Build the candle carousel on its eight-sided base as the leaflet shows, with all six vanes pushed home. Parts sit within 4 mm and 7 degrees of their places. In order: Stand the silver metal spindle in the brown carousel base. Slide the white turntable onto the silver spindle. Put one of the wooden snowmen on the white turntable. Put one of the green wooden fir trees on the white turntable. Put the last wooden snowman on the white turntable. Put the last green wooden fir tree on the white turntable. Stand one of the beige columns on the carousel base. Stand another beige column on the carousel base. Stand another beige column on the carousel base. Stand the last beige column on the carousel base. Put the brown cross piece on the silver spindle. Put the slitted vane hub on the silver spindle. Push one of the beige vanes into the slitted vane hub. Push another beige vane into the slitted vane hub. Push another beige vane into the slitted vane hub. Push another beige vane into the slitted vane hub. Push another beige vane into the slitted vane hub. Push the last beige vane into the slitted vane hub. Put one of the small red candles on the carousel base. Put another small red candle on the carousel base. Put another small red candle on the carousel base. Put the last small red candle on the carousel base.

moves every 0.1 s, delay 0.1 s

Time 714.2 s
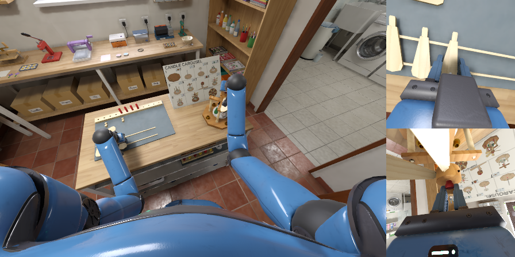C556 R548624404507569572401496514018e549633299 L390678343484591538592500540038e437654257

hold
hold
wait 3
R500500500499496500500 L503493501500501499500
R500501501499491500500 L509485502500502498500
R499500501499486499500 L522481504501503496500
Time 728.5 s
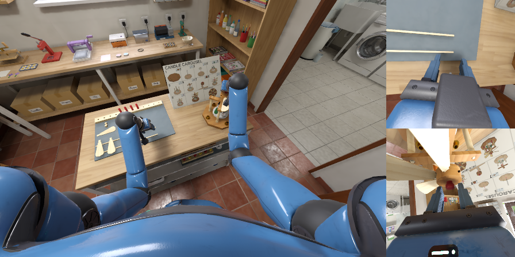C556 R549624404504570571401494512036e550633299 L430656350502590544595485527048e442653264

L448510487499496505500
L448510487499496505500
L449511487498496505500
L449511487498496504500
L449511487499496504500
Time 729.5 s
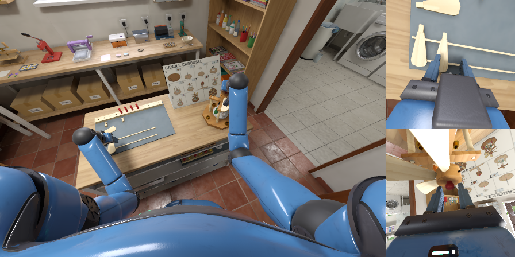C556 R549624404505570571401494512036e550633299 L378668336484591539592499539048e432653259

L491503498500499501500
L496501499
hold
hold
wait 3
L500504500
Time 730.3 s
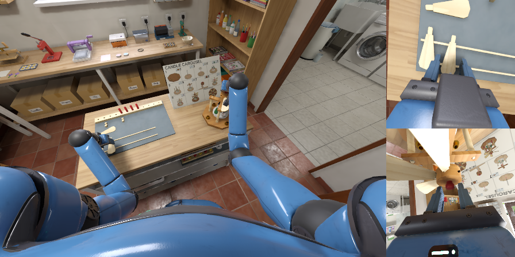C556 R549624404505570571401494512036e550633299 L375669335483591538592500540048e431653259

L500510500
L500515500
L500516500
L500513500
L501510500
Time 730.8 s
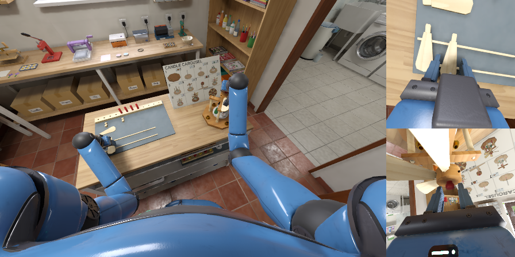C556 R549624404505570571401494512036e550633299 L375675335483591538592500540048e433654257

L501506499
hold
hold
R500500500500500500464 L500499500500500500460
L500500500500500500460
L500500500500500500460
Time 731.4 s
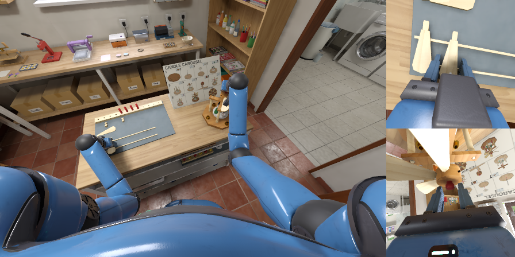C556 R549625404505570571401494512036e550633299 L375677335483591539592500540048e433654256

hold
R500499499 L500499500500500500460
hold
hold
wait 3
R500499500500496500500 L503493500501501499500
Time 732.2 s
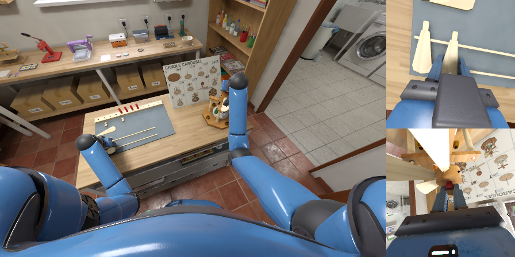C556 R549624403505570571401494512018e550633299 L375677335483591538592500540039e433654256

R499499500500491499500 L509485502501502498500
R499500500500486499500 L523481505501503496500
R499500501499481499500 L537482507500505494500
R499500501499478499500 L547484509500507492500
R498500500500476498500 L553485511501507492500
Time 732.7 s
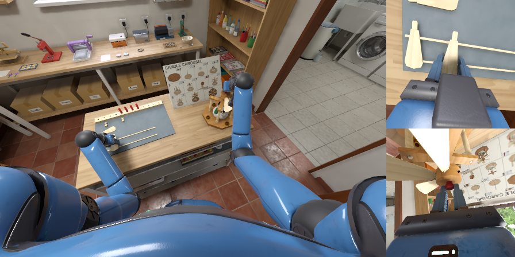C556 R548624404488571569401496487018e555632301 L388669338492591540594493534039e435654258

R498499500500475498500 L555486512501507492500
R498500500499475498500 L555488511501507491500
R497500499499475499500 L555488512501507491500
R497500499500476499500 L555489512501507492500
R498500499500478498500 L555488512501506493500
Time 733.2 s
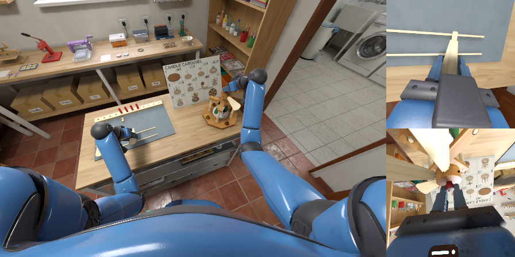C556 R546625404458572555420499440018e563626306 L420662345512590542595477520039e439654260

R499500499500480498500 L555489511501506493500
R499500500500485499500 L555489512501506493500
R499499500500490500500 L555489512501506493500
L555488512501506493500
R500499499500499500500 L555488512501506493500
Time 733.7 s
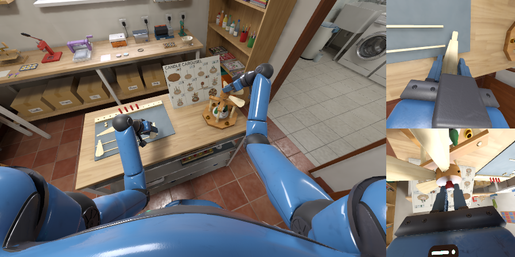C556 R546624404447573543437500422018e566621310 L447656351526587541594467511039e443653264

L555488512501505494500
L554487513502505494500
L554487513501505494500
L554486513501505494500
L554485513501504495500
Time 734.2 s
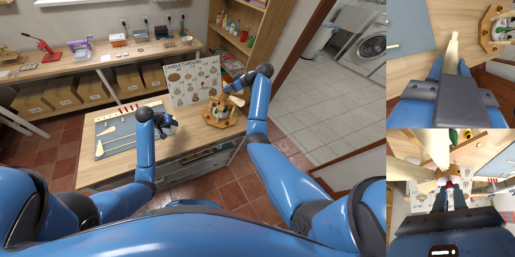C556 R546624403447573543438500422018e566621310 L477650358539583539590457502039e450650273

R500500500 L553485513501504495500
L553485512501504495500
L553484512500504495500
L553484513500504496500
L552484513501504496500
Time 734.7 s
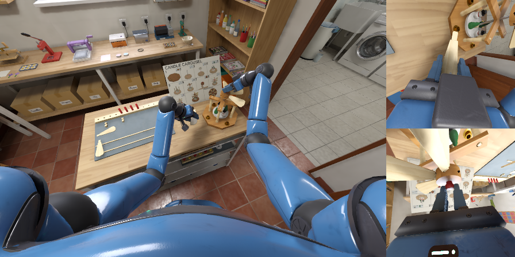C556 R546625404447573543437500422018e566621310 L506642365549579536586450494039e461644285

L552485512501503496500
L552485511500503496500
L551486510500503496500
L546488509501502496500
L534491507
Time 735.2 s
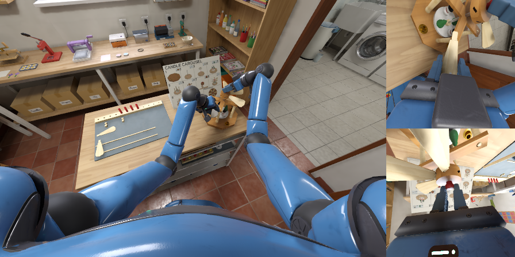C556 R546625403447573543437500422018e566621310 L535634371556576533582444489039e474634293

L521494504
L511497502500501499500
L504499501
L501499501
hold
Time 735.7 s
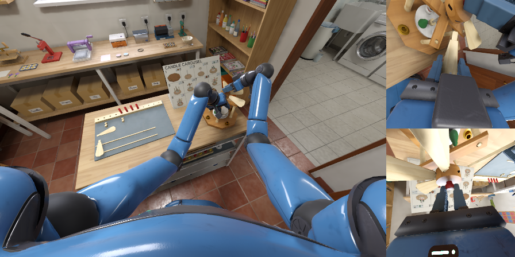C556 R546625404446573543437500422018e566621310 L543632373558575533581443488039e477632295

hold
hold
hold
L500499505501500501500
L500499510502500502500
L501499510
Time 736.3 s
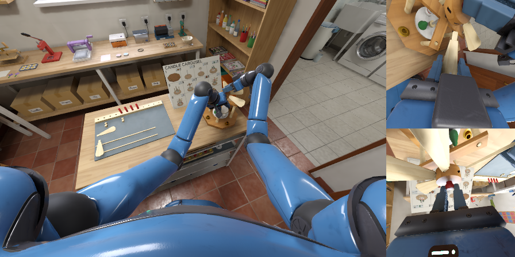C556 R546625404447573543437500422018e566621310 L543632375557575534582444487039e477630296

L501500508
L501500507
L501500506
L500499504
L500499502
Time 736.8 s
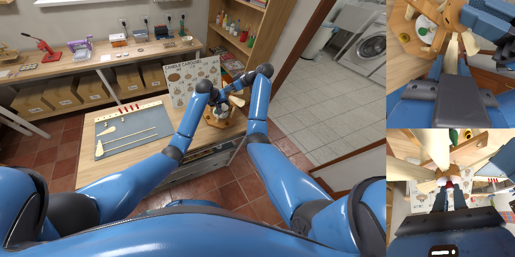C556 R546625404446573543437500422018e566621310 L544632379556575534582444487039e478628298

L500499501
L500499500501500500500
hold
hold
L500500503501500500500
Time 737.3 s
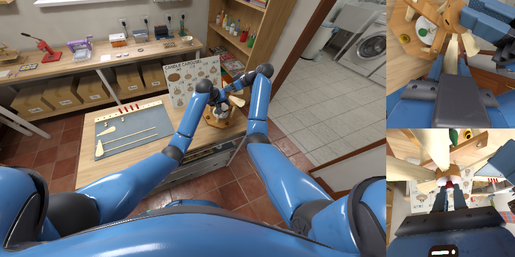C556 R546625403446573543437500422018e566621310 L544632379556575534582445487039e478628298

L501501505502499500500
L501501505502499500500
L501500505
L500499504
L500499502
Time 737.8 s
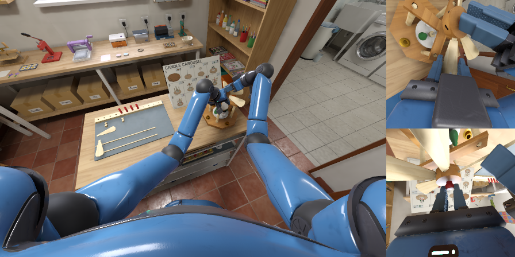C556 R546625404446573543437500422018e566621310 L544632382556574537582445486039e478628299

L500500501
L500500501
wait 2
R500499499499500500518 L500500501500500500510
L500499501500500500509
hold
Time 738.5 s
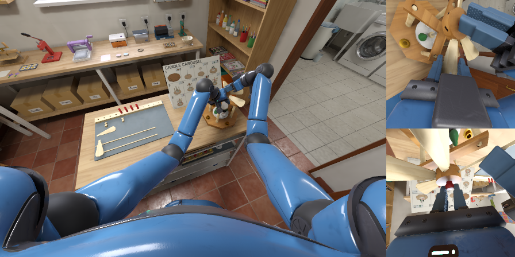C556 R546624404447573543437500422018e566621310 L545632382556574536582445486039e478627299

R500500499 L500500500
hold
L500500499
R500499500
hold
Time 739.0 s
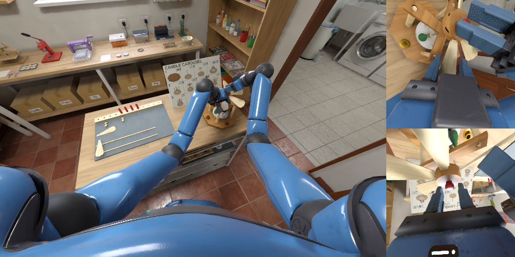C556 R546625404447573542437499422036e566621310 L545632382556574536582445486048e478627299

hold
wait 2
R500500500500504500500 L494492496
R501500500500509500500 L486485493
R501499500500514500500 L477486493499497501500
R501499501500519501500 L470492494497493502500
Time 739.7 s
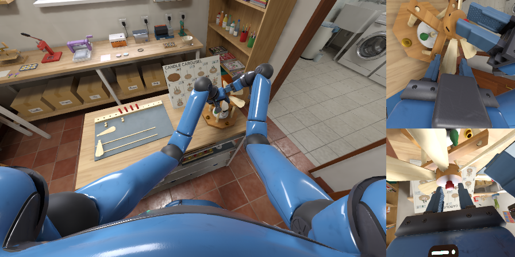C556 R546625404451573547430499428036e564623308 L540628380556574537582445487048e476628299

R501500501500523501500 L460501496496489502500
R502500501500525501500 L451508498495487503500
R502499501500525501500 L447512499495485504500
R502499501500525501500 L447514500495484504500
R502500500500525501500 L447516500494483504500
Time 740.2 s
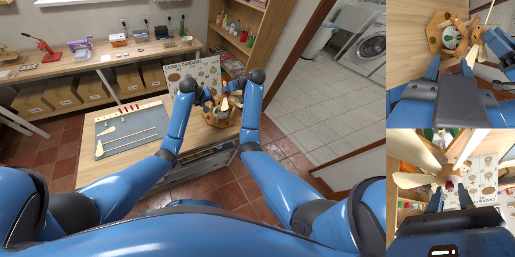C556 R547624404474573564406497466036e557630302 L516631379542580542586449511048e467635296

R502500500500525501500 L447516501495482504500
R502500500500523501500 L448516501495481503500
R502500500499521501500 L447517500495481503500
R502500500500516501500 L447516500495481504500
R501499499500510500500 L447516500495480504500
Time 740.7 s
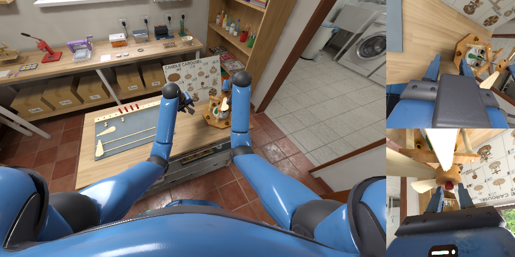C556 R548624405502573569400495508036e550631301 L487640379522586545578457544048e458640292

R501500499500505500500 L448515500495480503500
L448515499495480503500
L447515499495479504500
L446514499495479504500
L447513498494479503500
